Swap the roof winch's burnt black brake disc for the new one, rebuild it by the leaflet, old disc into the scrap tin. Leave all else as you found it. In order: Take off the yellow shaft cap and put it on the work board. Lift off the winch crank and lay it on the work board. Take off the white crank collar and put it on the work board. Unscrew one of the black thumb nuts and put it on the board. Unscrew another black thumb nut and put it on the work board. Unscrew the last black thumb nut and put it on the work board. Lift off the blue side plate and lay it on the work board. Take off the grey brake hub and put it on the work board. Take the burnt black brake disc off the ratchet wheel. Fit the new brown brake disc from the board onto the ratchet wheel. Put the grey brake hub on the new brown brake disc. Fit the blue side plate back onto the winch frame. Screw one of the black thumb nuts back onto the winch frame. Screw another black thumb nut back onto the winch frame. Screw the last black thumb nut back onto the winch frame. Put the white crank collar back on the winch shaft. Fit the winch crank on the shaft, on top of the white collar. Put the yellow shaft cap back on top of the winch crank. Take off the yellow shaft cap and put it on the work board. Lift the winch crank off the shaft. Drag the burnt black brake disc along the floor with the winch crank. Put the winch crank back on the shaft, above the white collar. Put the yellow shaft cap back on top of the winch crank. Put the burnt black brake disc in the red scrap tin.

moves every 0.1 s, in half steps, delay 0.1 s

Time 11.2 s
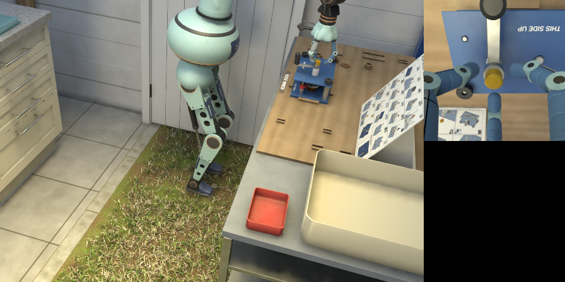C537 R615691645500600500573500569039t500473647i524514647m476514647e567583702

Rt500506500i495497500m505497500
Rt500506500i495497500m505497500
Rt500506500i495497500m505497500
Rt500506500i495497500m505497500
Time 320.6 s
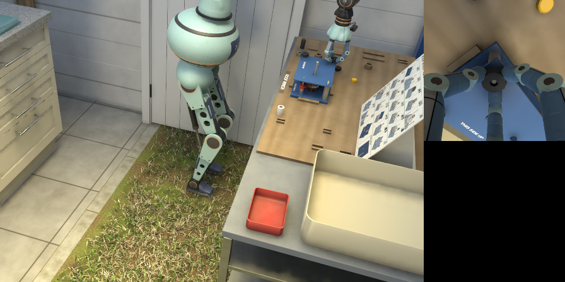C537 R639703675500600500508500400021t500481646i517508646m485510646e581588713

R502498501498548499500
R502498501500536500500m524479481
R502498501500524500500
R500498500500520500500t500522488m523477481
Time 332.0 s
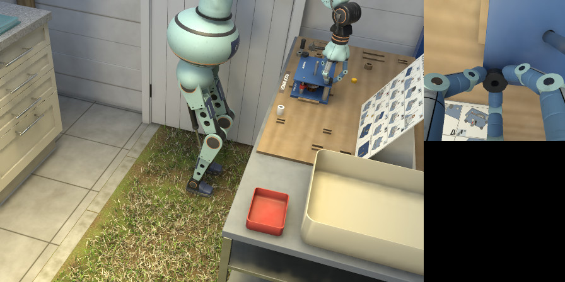C537 R625701628500600500563500578022t500482646i517509646m485511646e575601689

R503502500500606500500
R503502500500604500500
R503502500500606500500
R501502498499606502500i479495490m519487488
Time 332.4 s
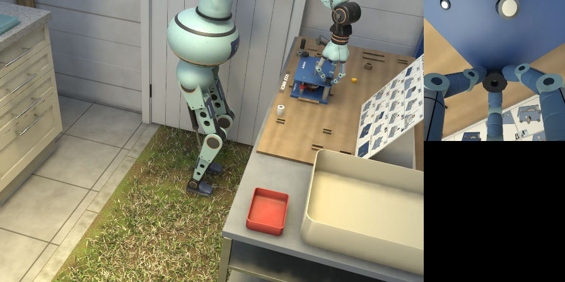C537 R625701628500600500599500510022t500481646i517509646m485510646e575602689

R501502498499606502500
R501502498500606500500
R501502498500604500500
R501502498500604500500
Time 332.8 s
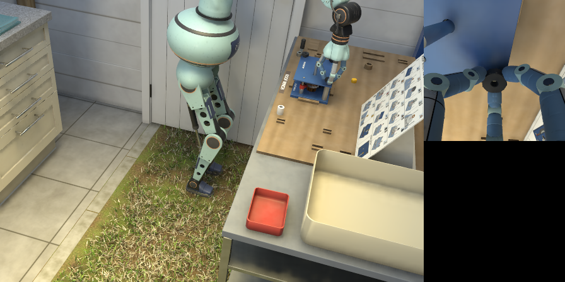C537 R625701629500600500577500436022t500481646i516509646m484510646e575602689

R501502498499606502500
R501502498499606502500
R501502498498606499500
R500502497498606499500i481495491
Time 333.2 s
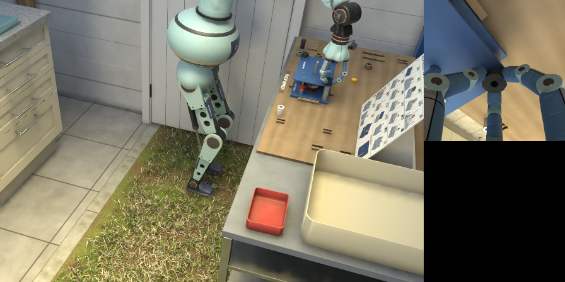C537 R625701629500600500499500400022t500481646i516510646m484510646e575602689

R500502497500604500500
R500502497499606502500
R498502499499606502500
R500502500500606500500
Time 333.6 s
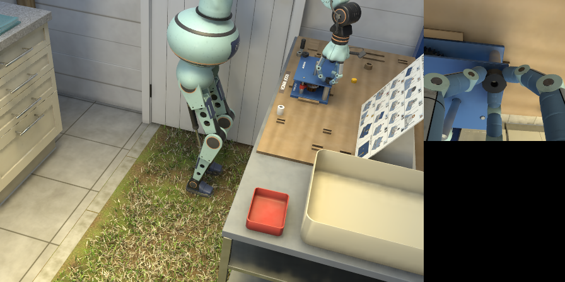C537 R625701628500600500428500430022t500481646i516510646m483509646e575602689

R500502500500606500500
R500502500500606500500
R500502500499604502500m521489487
R500502500499604502500
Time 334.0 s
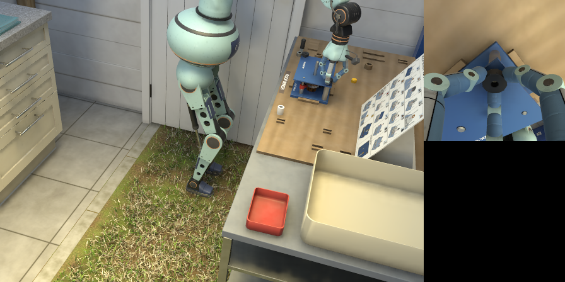C537 R625701628500600500400500502022t500481646i516510646m483510646e575602689

R500502500500598500500
R500502500500562500500
hold
hold
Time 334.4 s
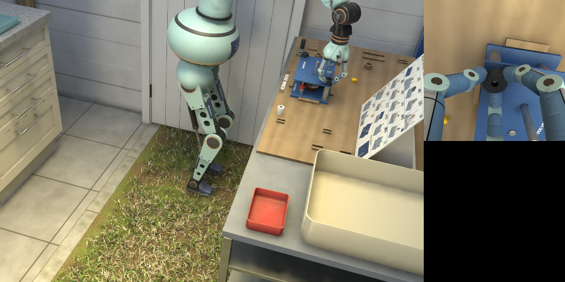C537 R625701628500600500420500560022t500482646i516510646m484510646e575602689

R500502500500500500500
hold
Rt500510495i486496494m516491491
R500500500500498500500t500504499i495499499m506497498
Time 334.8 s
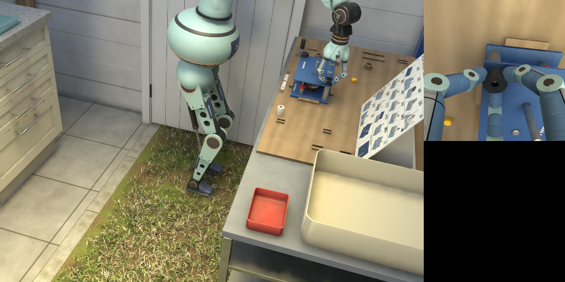C537 R625701628500600500423500564022t500482646i516510646m484510646e575602689

R500498500500496500500t500499500i501500500m499500500
R499500502500492500500t500497500i502501500m497501500
R499500502500482500500t500495500i504502500m496502500
R499500502500448500500t500494500i506503500m495503500
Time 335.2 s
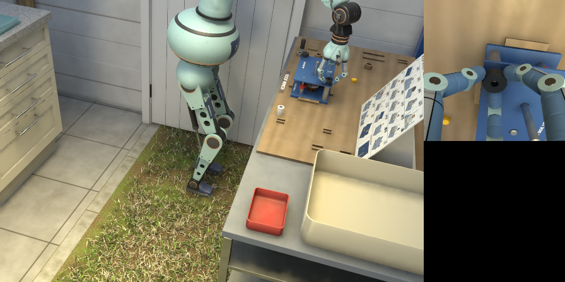C537 R625701628500600500421500561027t500479646i518511647m481511646e575601689

R500500500501414498500t500494500m496502500
R500500500501400498500t500497500i503501500
R500500500500398500500
R500500500500396500500
